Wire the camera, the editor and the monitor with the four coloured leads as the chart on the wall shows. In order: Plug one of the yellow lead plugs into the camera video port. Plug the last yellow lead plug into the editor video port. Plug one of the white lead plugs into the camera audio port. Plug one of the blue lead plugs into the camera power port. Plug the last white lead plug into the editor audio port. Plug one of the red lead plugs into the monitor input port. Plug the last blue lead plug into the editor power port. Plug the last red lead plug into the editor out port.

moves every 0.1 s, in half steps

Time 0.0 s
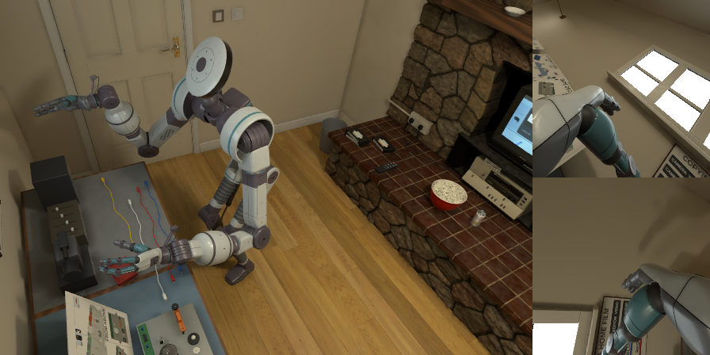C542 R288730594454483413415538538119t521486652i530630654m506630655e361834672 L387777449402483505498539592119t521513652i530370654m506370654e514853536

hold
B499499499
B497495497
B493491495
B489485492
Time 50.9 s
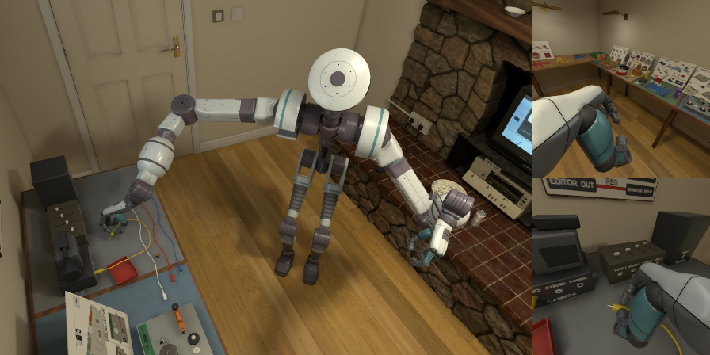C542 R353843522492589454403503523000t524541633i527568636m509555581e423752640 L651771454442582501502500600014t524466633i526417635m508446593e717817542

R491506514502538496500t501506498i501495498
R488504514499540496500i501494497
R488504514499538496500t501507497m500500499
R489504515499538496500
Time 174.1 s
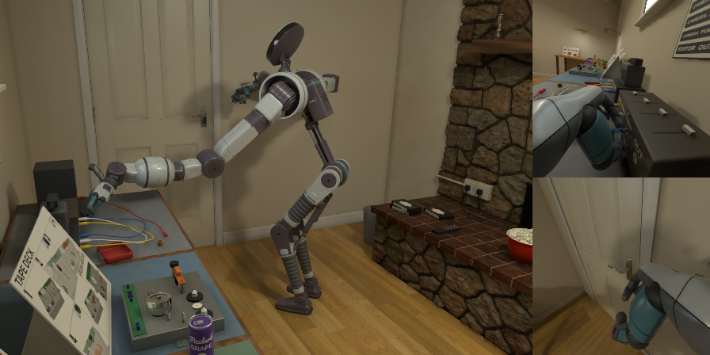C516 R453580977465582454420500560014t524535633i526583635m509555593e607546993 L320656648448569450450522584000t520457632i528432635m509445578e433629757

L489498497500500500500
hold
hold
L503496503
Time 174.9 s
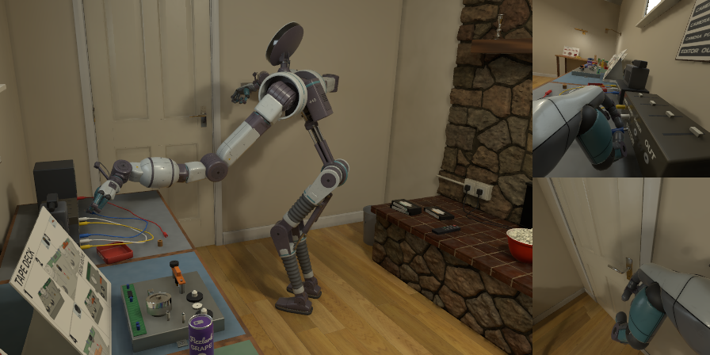C516 R452580976466582454420500560014t524535633i526583635m509555593e607546993 L326654651448569451450522584000t521457633i529433635m509444578e437635761

L527494512t504489495i501511494m500499499
L514496505t504486493i500513492
Lt504490495i500510494
Li498509495m500500501
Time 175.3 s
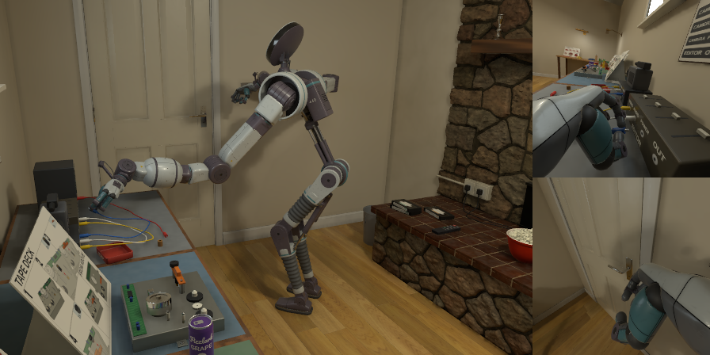C516 R452580976466582454420500560014t524535633i526583635m509555593e607546993 L329654652448569451450522584000t521457633i531433635m509443577e440638763

L500500500
hold
hold
L513484498503500500500
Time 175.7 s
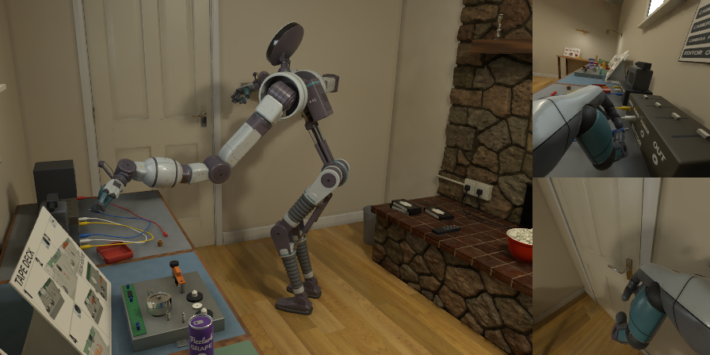C516 R452580976465582454420500560014t524535633i526583635m509555593e607546993 L329654652448569450450522584000t522457633i527432636m509443578e440638763

L528464494504500499500
L546440489508502497500
L558426489511502494500
L568416493517504491500t502489495i502510494
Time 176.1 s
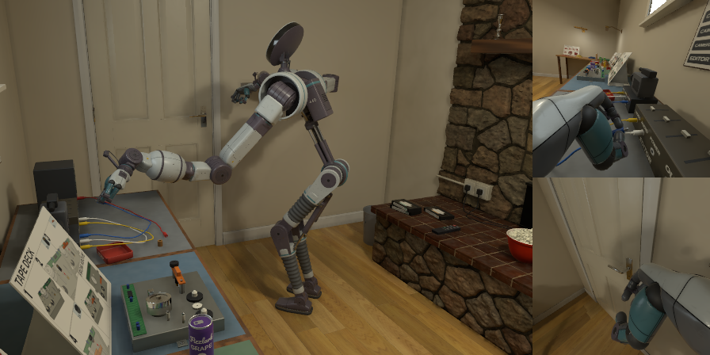C516 R452580976466582454420500560014t524535633i526583635m509555593e607546993 L339642651449574456451518585000t522457633i527432636m509443578e441639766

L566424500522504488500t503487494i503512492m500501501
L534472516527506487500t503485493i503514491
L495528531528508485500t503483492i502516490
L460574539525506485500t503481490i500517488
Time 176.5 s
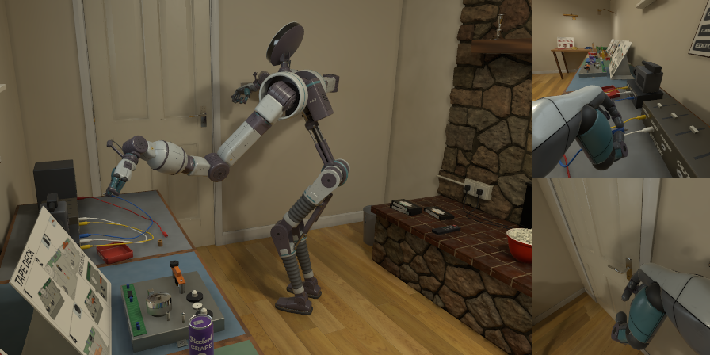C516 R453580977465582454420500560014t524535633i526583635m509555593e607546993 L344640656454584472457506590000t522457633i528432636m509444579e438637768

L445586536520504488500t503483492i502516490m500500499
L447582532513504493500t503484492
L457568525508504494500
L471550516506502497500t504482490i504518487
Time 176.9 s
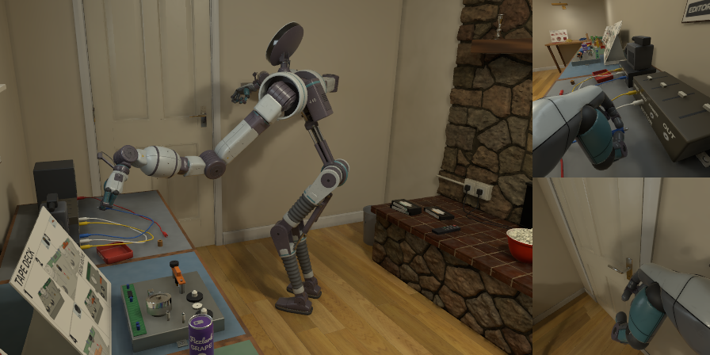C516 R452580976466582454420500560014t524535633i526583635m509555593e607546993 L334655662459589480459501591000t521457633i528432636m509444578e434633768

L482538510t504480489i504520486
L492532506
L497530503t504483491i504517488
L500528500t503487494i503513491m500499499
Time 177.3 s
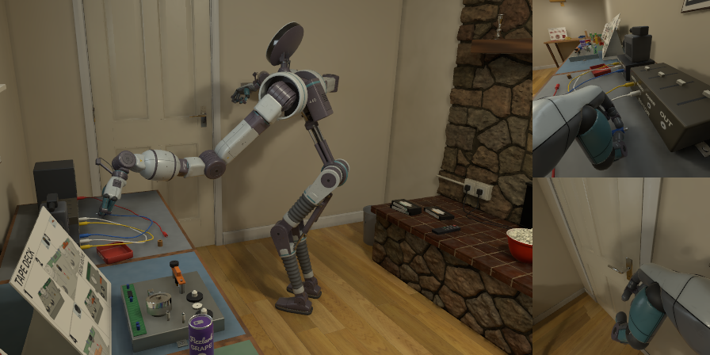C516 R452580976466582454420500560014t524535633i526583635m509555593e607546993 L333662663459589481459500591000t521457633i527432636m509444578e434633768

L500526500t502491496i502510494
L500516500
Lt502493497i502508495
Lt500497499i500503499
